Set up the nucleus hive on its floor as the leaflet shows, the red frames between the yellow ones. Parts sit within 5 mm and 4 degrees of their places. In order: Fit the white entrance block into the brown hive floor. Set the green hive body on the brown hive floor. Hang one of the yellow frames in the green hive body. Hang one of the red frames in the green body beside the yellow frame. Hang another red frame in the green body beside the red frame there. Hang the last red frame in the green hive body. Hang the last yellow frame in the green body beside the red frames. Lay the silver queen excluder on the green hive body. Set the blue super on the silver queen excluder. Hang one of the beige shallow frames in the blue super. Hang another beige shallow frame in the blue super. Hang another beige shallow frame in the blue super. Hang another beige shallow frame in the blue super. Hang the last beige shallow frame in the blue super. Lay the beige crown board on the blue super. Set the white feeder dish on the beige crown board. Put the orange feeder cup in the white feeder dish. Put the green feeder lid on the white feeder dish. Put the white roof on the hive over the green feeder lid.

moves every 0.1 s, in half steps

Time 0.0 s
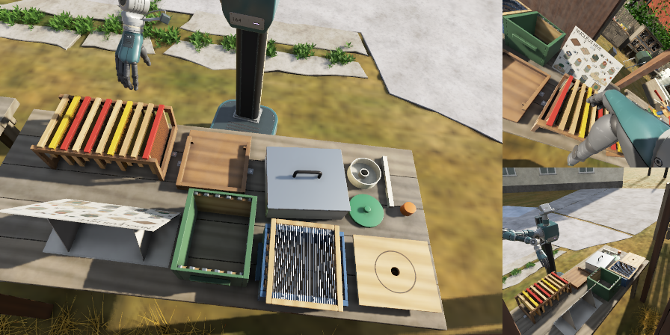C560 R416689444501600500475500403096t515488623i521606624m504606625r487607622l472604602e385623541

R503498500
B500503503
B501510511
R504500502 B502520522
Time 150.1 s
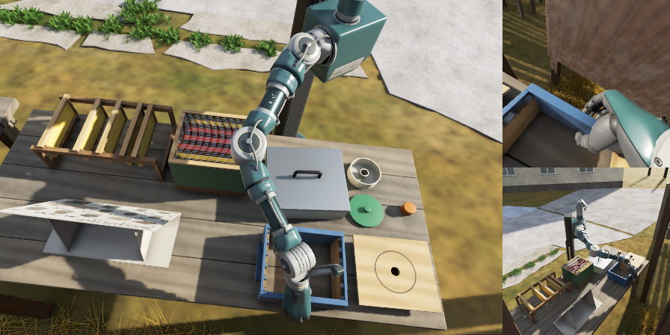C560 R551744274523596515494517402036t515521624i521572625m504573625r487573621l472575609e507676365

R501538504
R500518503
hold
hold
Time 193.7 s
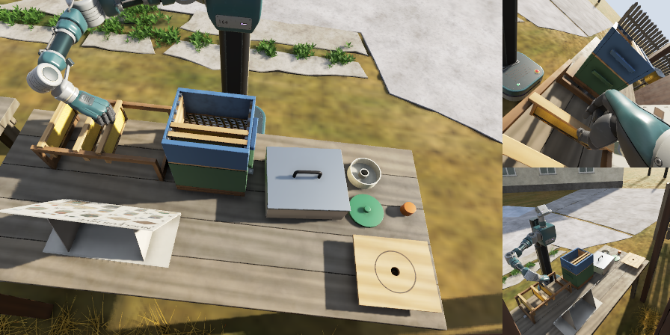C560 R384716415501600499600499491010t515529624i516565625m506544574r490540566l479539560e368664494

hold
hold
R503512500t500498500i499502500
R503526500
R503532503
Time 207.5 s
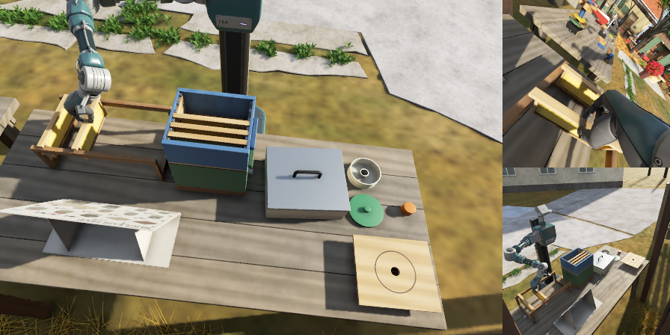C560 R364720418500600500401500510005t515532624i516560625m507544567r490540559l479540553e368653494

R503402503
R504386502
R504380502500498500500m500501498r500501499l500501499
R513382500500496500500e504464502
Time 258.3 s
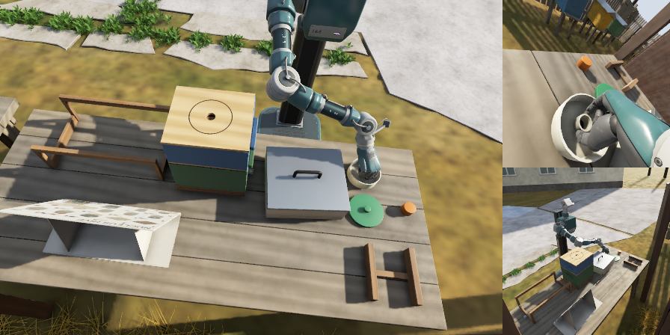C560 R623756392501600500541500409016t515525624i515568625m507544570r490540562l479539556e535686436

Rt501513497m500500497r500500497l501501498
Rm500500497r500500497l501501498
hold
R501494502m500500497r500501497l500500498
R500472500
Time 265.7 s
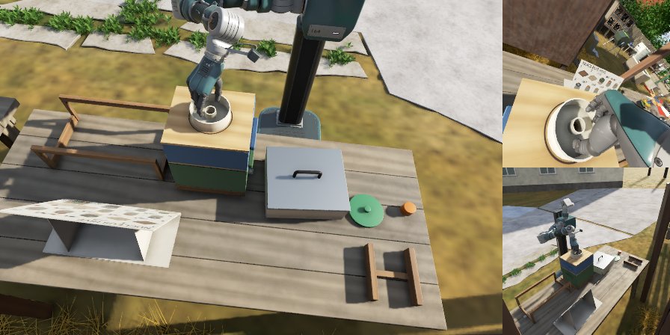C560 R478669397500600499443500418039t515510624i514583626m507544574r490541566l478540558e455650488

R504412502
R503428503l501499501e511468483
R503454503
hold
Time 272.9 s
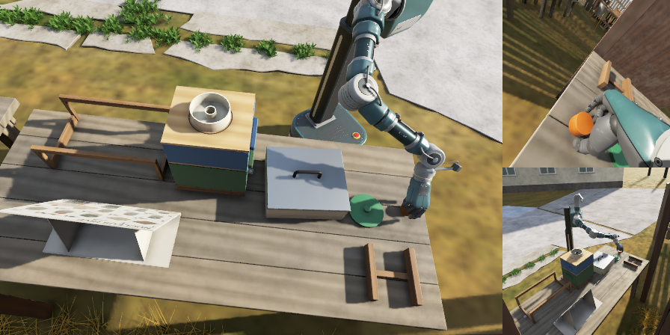C560 R659754356501600500490500400035t515512624i514580626m507544574r490541566l479539560e594679424

Rt500512500i500488500
Rt500511500i500494500
Rt501498500i501498500
Rt501502499i501493499r500500499l500500499
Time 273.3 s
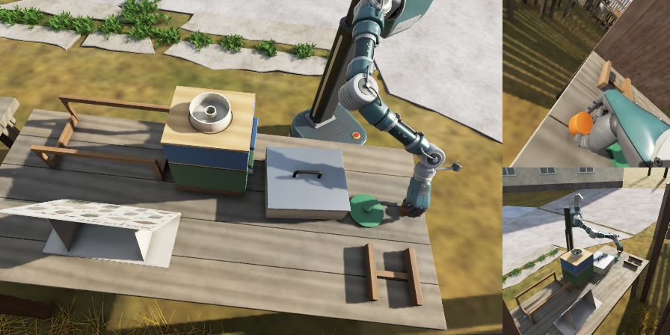C560 R659754356501600500490500400025t515519625i514575626m507544574r490541566l479539560e594678424

Rt501506499i502488498m500500497r500500497l500500498
Rt500511498i501488497l501500497
Ri501490498m500500497r500500497
Rt501514498i501489498m500500497r500500497l501501497
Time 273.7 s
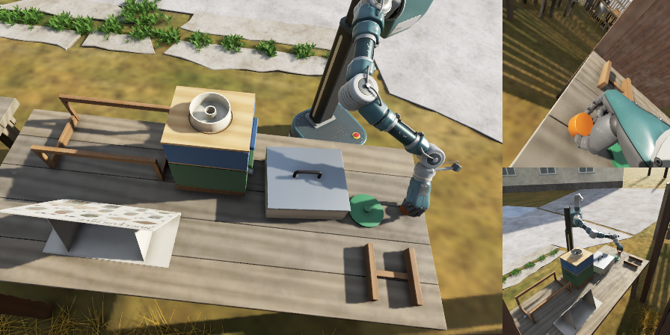C560 R659754356501600500490500400025t515518624i515571625m507544571r490540563l479539557e594679424

Rm500500497
Rt501513498i501488498m500500497r500500497l500500498
Rt501512498m500500497r500500497l500500498
R500488503
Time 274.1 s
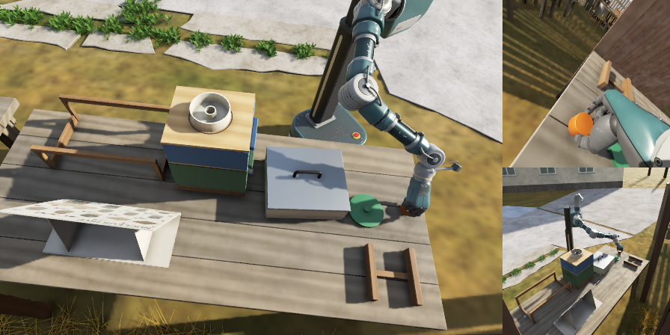C560 R659754356501600500490500400024t515518624i515572626m507544567r491540560l479539554e594679424

R500470503m500500497r500501497l500501498
R501444502e493472495
R501420502m500500497r499501498l500501498
R501400502
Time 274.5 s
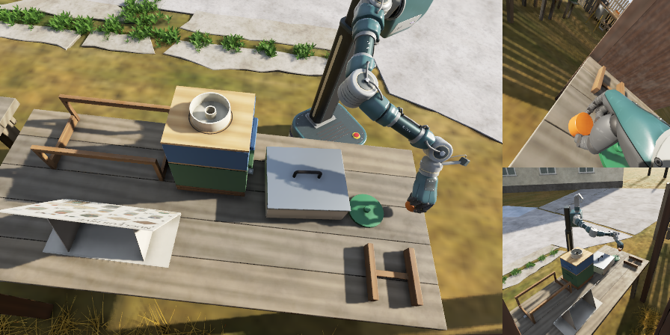C560 R659742356501600500490500400024t515518624i515572626m507544564r490541557l479541552e592674423

R500392503
R501390502m500501499r500501499l500501499
R500398503e492456496
R503416503e497466497
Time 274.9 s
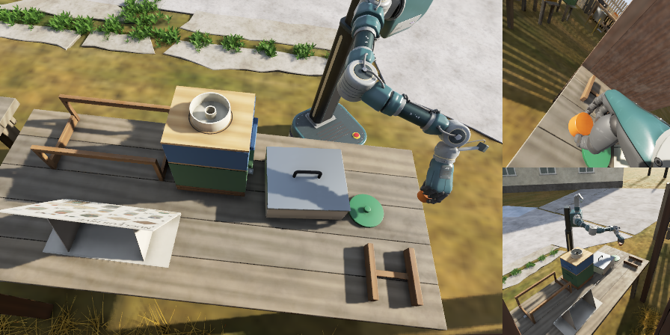C560 R659721356501600500490500400025t515518624i515572626m507545563r490542556l478542551e589665423

R501436504e500476497
R500462503
hold
R501496502
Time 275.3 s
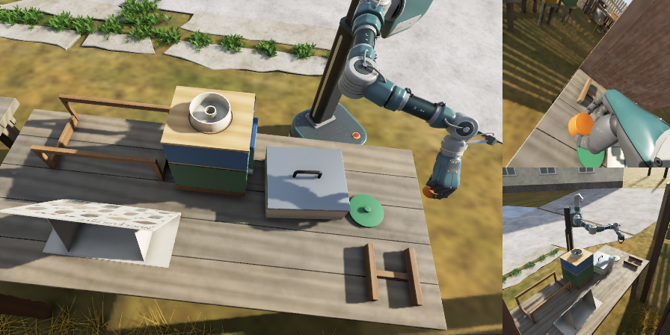C560 R659714356501600500490500400025t515518624i515572626m507545562r490542556l478542551e588662423

hold
hold
R500498503
hold
B501498493
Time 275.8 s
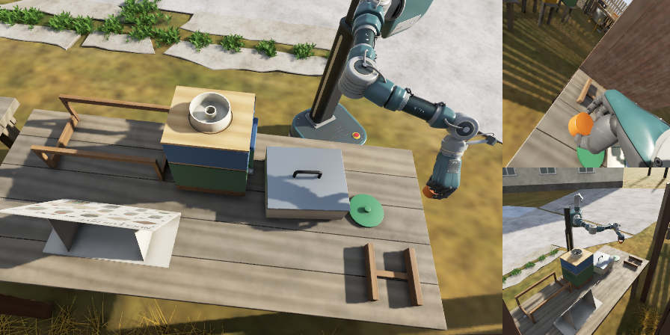C560 R659714356501600500490500400025t515518624i515572626m507545562r490542556l478542551e588662423

B502496482
B504493467
B505491454
B506488442
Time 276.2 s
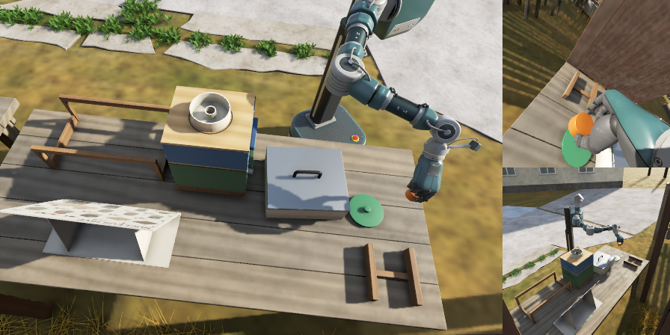C560 R639715352501600500480500402025t515518624i515572626m507545562r490542556l478542551e578662425

B507486433
B508485426
B508484422
B508484420
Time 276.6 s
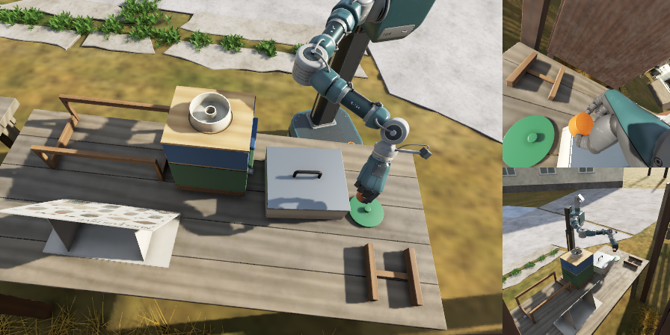C560 R602715350501600500463501407025t515518624i515572626m507545562r490542556l478542551e553662434

B508484420
B508485423
B507486429
B506487437
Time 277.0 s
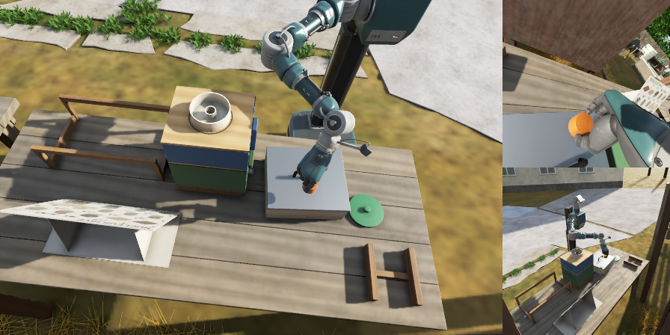C560 R553715359501600500442501419025t515518624i515572626m507545562r490542556l478542551e528662450

B505489446
B505491457
B504494471
B502497485
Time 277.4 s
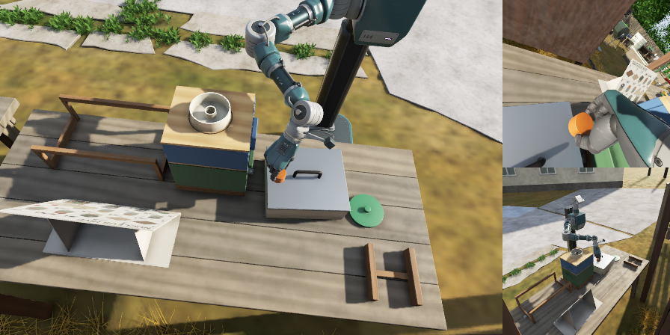C560 R533714366501600500433501425025t515518624i515572626m507545562r490542556l478542551e515662462

hold
hold
hold
hold
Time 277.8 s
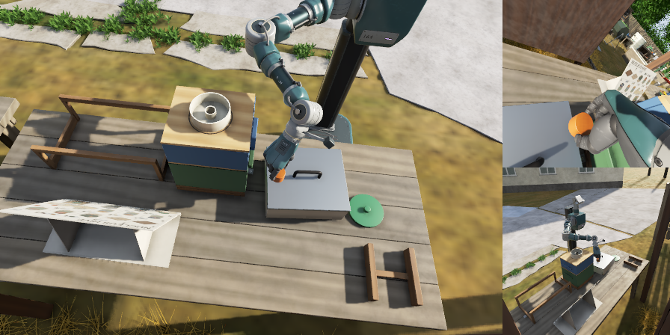C560 R532714367501600500433500426025t515518624i515572626m507545562r490542556l478542551e515662463

hold
hold
hold
R503494503
R501472502
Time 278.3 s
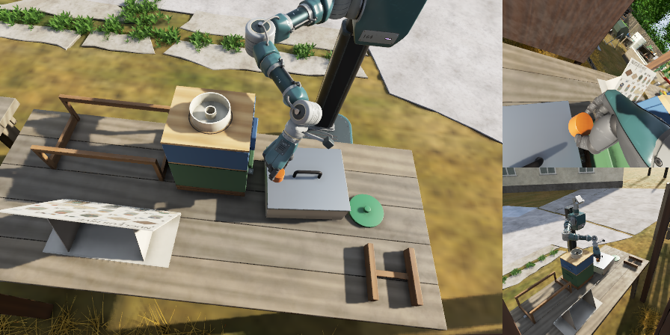C560 R532714367501600500433500426025t515518624i515572626m507545562r490542556l478542551e515662463

R501444502
R503410500
R503386503
R498368504e505450496
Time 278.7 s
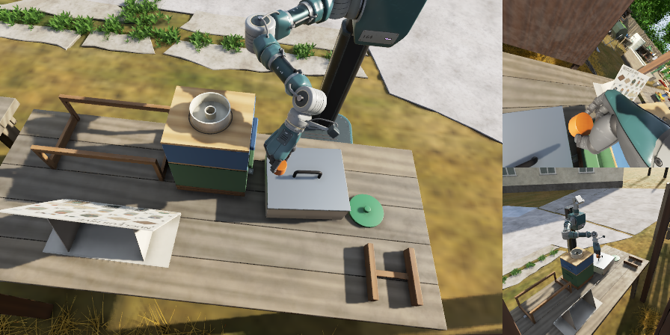C560 R532698367501600500433500426025t515518624i515572626m507545562r490542556l478542551e515657463

R492366509e504446499
R473370517500498500500e498450510
R453380529500496500500
R427402543500496500500
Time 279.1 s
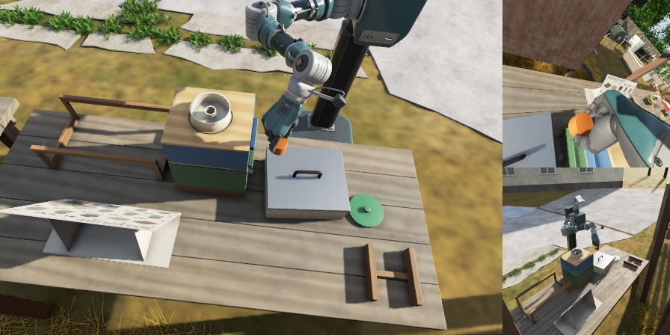C560 R526672370501600499434500425025t515518624i515572626m507545562r490542556l478542551e514647465

R410426554500494500500
R395452562500494500500
R388470565501494502500
R386486567501492502500e468508568
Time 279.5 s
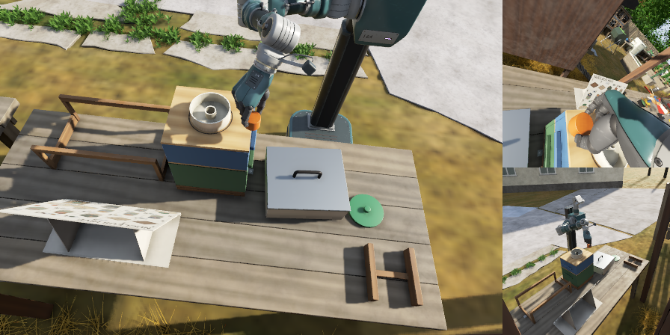C560 R505661382501600500437500422025t515518624i515572626m507545562r490542556l478542551e507646477

R386492567500492500500e471508568
R391496565500494500500
R401500559500494500500
R431516542
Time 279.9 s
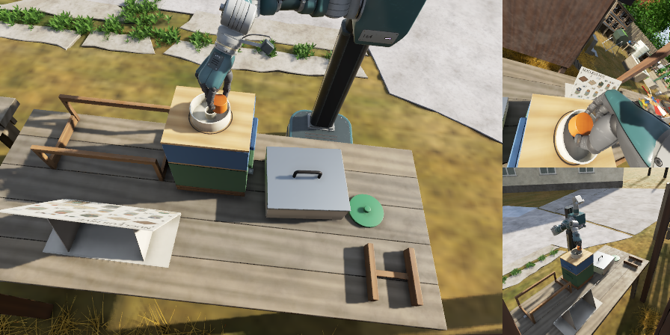C560 R483660394501600500441500419025t515518624i515572626m507545562r490542556l478542551e503648489

R462528524498498501500
R489524509
hold
hold
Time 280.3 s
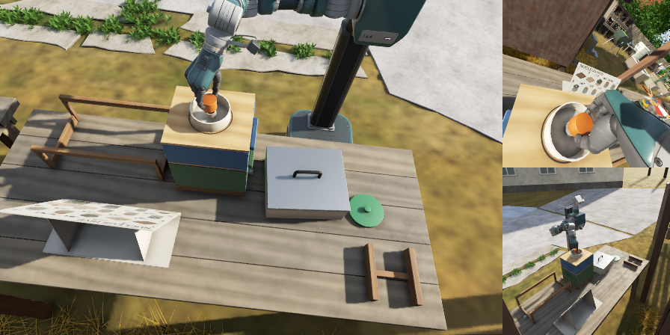C560 R477665397501600499442499418025t515518624i515572626m507545562r490542556l478542551e501650493

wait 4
R504498502
hold
hold
R504498502
hold
R504500502
R503512503
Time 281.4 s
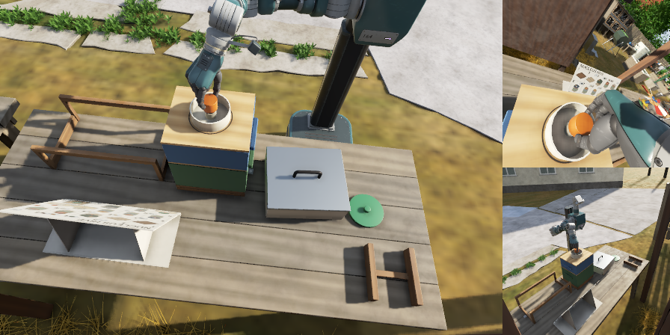C560 R478665397501600499442499418025t515518624i515572626m507545562r490542556l478542551e501650493

R503526503
R503534503
R503534500
R503530503
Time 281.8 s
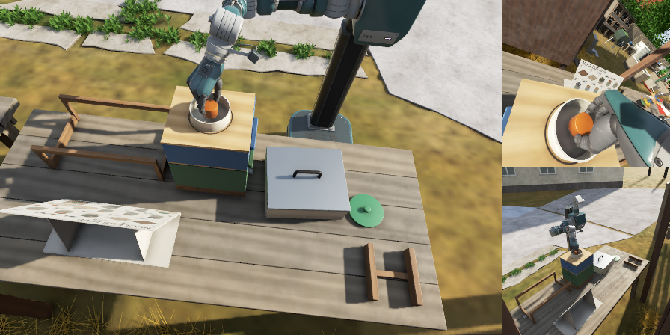C560 R478672397501600499442500419025t515518624i515572626m507545562r490542556l478542551e501652495

R503524503
R503512503
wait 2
Rt500506499i501493499
Rt500501500i500499500
Rt500499500i500501500
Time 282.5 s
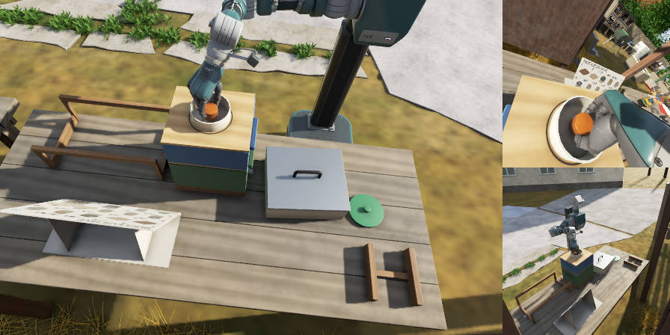C560 R478675397501600499442500419026t515518624i515572626m507545562r490542556l478542551e500653496

Rt500499500i500502500
Rt500498500i500502500
Rt500497500i500503500
Rt500494500i500507500m500499504r500500503l500499503
Rt500497500i500506500m500498507r500499504
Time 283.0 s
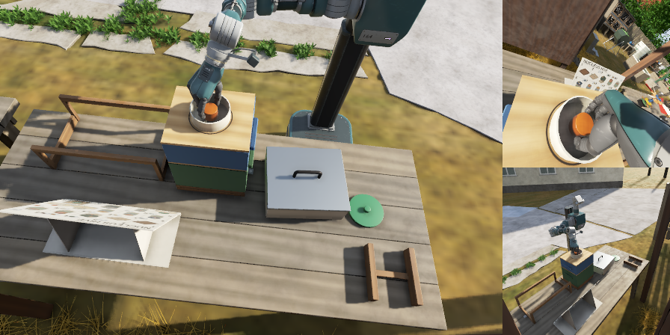C560 R478675397501600499442500419032t515514624i514577626m507545563r490542556l478541551e500653496

Rt500499500m500498508r500498508l501498506
Ri501501500m500500507l500499503
R504484502m499501505
R504458502r500500502l500500502
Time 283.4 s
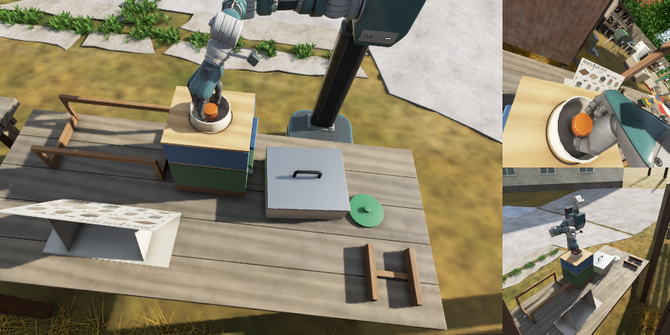C560 R478673397501600499442500419034t515513624i515581626m506544573r490540564l478540556e500652496

R520434496500496500500r500500502
R548420489501490502500m500500501e510472468
R579444479501484502500l500500502e510476471
R603494471500480500500
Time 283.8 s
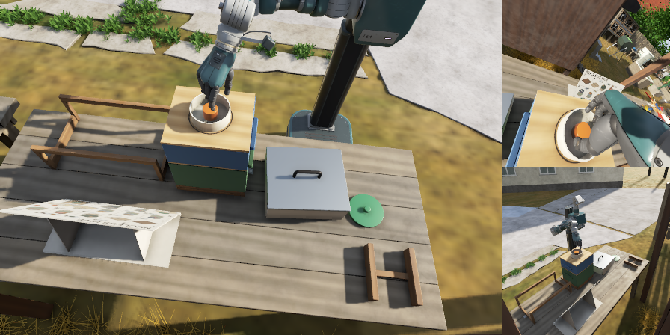C560 R488661394500600499449500414034t515513624i515581626m506544574r490540566l478540559e502648491

R615542466500476500500
R618560466500476500500l501500501
R616562468500476500500
R616562468500476500500
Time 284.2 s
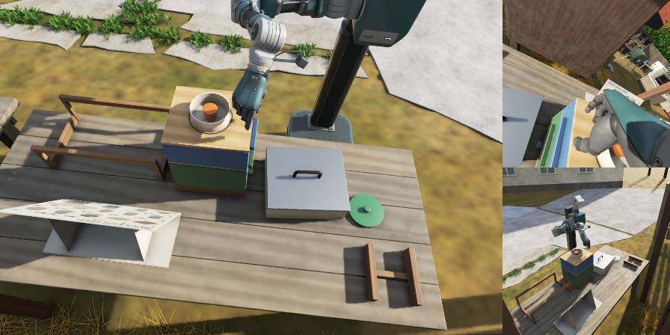C560 R512673387500600500464500407034t515513624i515581626m506544574r490540566l479539560e503651487

R616562468499474498500e510512468
R618562466499474498500e513508463
R616562468500474500500
R616562468500476500500
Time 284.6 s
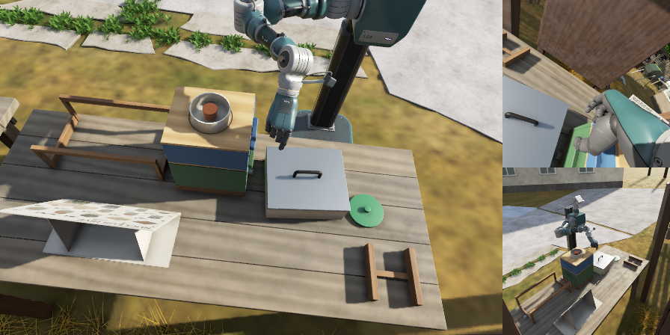C560 R535686380500600500481500402034t515513624i515581626m506544574r490540566l479540560e506653480

R616562468502476499500
R615562466499476498500
R615562466499474498500e532520439
R616562468500474500500e540516438
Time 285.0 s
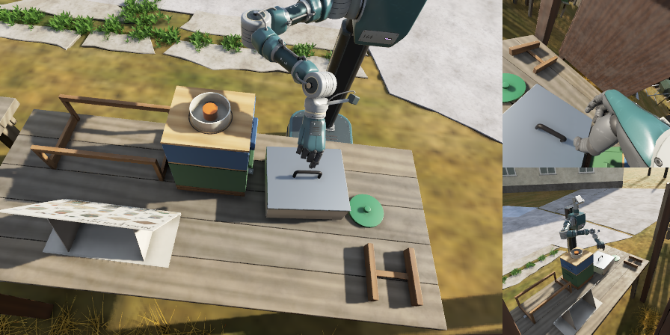C560 R559699372501600500499500400034t515513624i515581626m506544574r490540566l479540560e512657468

R616562468500476500500
R616562468500476500500
R616562468499476498500
R616562468497476500500
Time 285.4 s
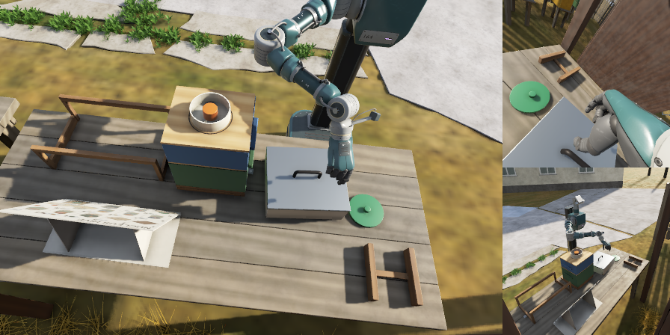C560 R582712365501600501516501401034t515513624i515581626m506544574r490540566l479540560e522662454

R614562468497476500500e566530442
R614562468500476500500e575530443
R614564468500476500500e582532445
R614570468500476500500e590536448
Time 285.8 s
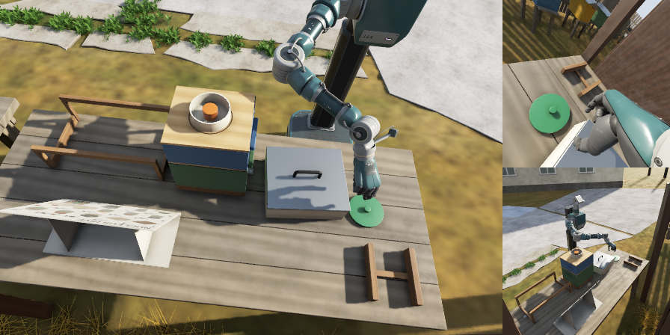C560 R605725358500600501532501405034t515513624i515581626m506544574r490540566l479540560e537669442

R599578472497480500500
R579592479497486500500
R551594489499490498500
R525580495
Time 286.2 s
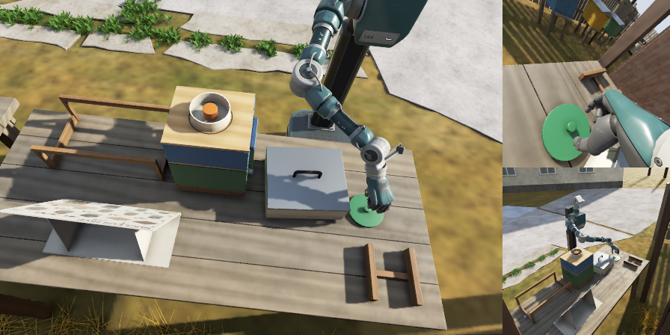C560 R620743354501600501542500409034t515513624i515581626m506544574r490540566l479540560e553678436

R507550499
R501522502498500501500
hold
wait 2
Rt501505500i500495500
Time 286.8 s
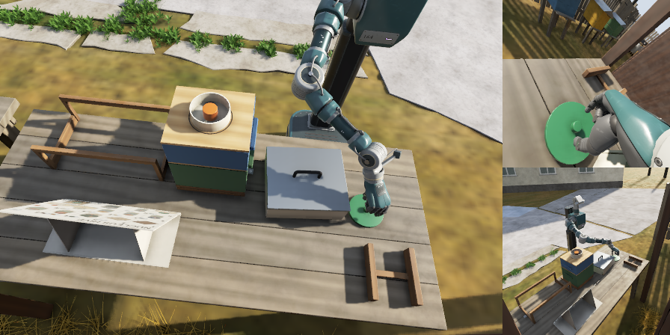C560 R620748354501600500542500409034t515513624i515581626m506544574r490540566l479540560e555682436

hold
Rt500505500i499495500
Rt500504500i500496500
Ri500495499l500500499
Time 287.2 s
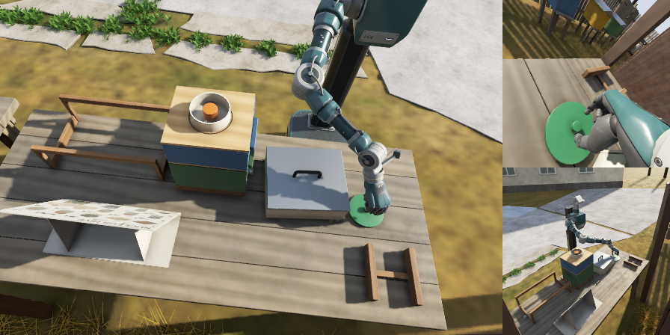C560 R620748354501600500542500409025t515519624i515575626m506544574r490540566l479540560e555682436

Rt500501500i500498500l500499500
Rt500501500i500497500
Ri500501500
hold
Ri500501500
hold
R501508502
R500524503
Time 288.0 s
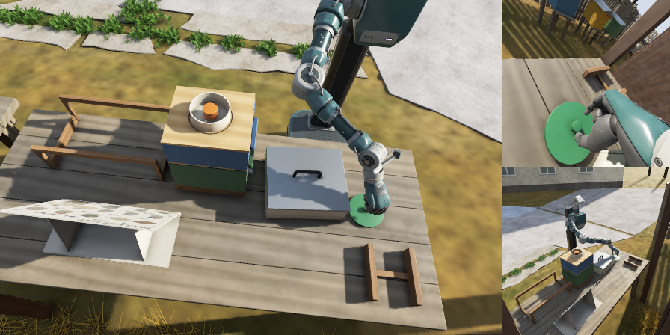C560 R620748354501600500542500409024t515520624i515574626m506544574r490540566l479539560e555682436

R501536504
R501536504
R501526502e510508499
hold
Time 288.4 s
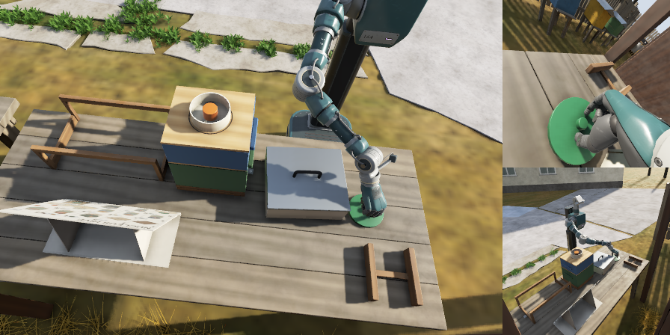C560 R619754354501600500542500409024t515520624i515574626m506544574r490540566l479539560e557685437

hold
R503502503500502500500
hold
hold
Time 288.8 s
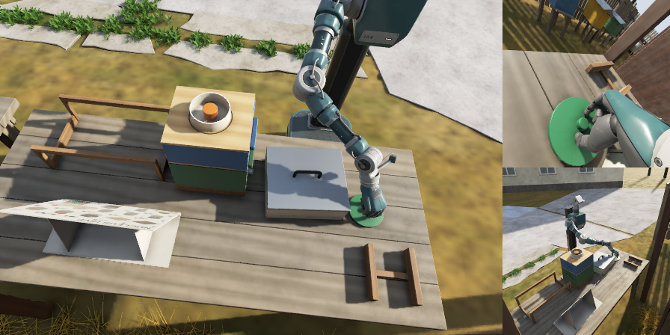C560 R620755354501600500541499409023t515520624i515573625m506544574r490540566l479539560e557685437

Rt500503500i499497500
Rt500505500i500495500
hold
Rt500505500i500494500
Rt500504500i500494500
